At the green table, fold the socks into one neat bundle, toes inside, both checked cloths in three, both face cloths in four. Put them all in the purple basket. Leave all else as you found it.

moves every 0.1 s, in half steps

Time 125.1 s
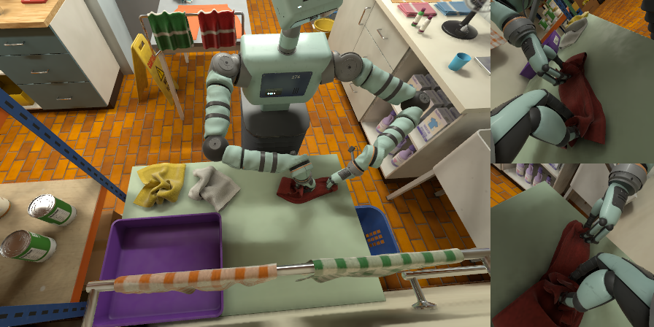C559 R556709346473596504595528486008t513528605i517549605m503549605e475654358 L590713351495600498590505544000t508464603i514454604m503451605e664653411

Ri501502500
Ri501501500m500501500
Rt500497500i501503500m500503500
R499498502
hold
Rt500499500
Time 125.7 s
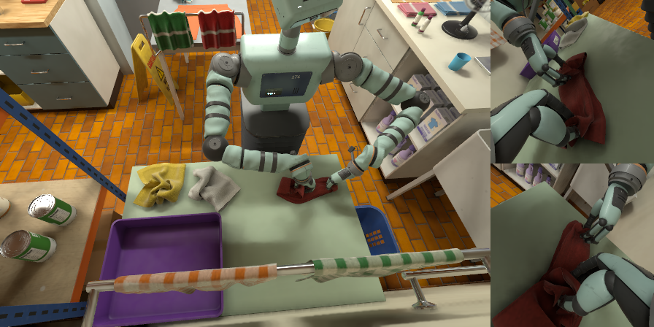C559 R556709346473596504595528486017t513524604i518554605m503554605e474654358 L590713351495600498590505544000t508464603i514454604m503451605e664653411

Rt500497500i500504500m500504500
R500498500
Rt500497500
R499498502t500499500i500501500m500501500
Rt500496500i500503500m500503500
hold
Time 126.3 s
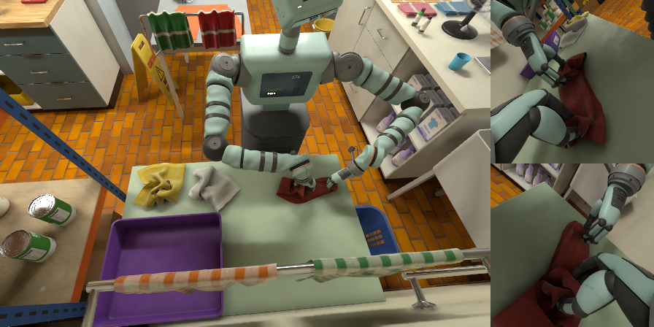C559 R556709346473596504595528486026t513520604i518559605m503559605e475654358 L590713351495600498590505544000t508464603i514454604m503451605e664653411

R499498502
Rt500499500
Rt500498500i500502500m500502500
R499498502t500499500i500501500m500501500
R499496502t500497500i500503500m500503500
R500496500
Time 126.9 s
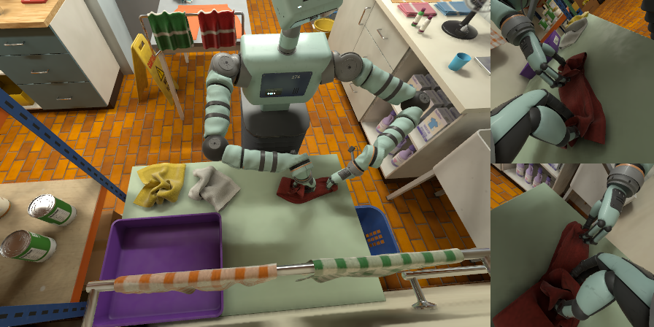C559 R556708346473596504595528486032t512517604i518562605m503562605e474654358 L590713351495600498590505544000t508464603i514454604m503451605e664653411

R497490501499502497500
R493478501499506493500
R488466501499508488500
R485458500499508488500
R483454499499506488500
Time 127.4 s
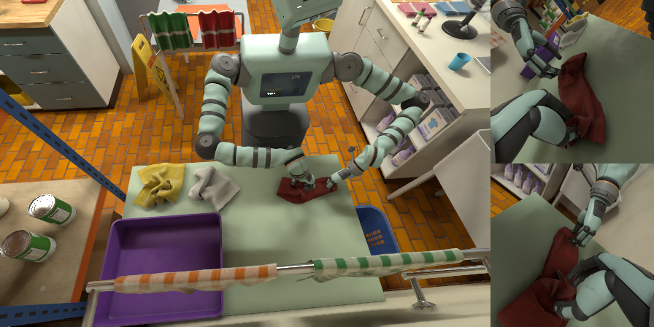C559 R554700345481598504596519480036t512515604i518564605m503564605e469651357 L590713351495600498590505544000t508464603i514454604m503451605e664653411

R480456500499506488500
R474462499498510490500
R469470497498512490500
R460474496498512490500
R450476493497514492500
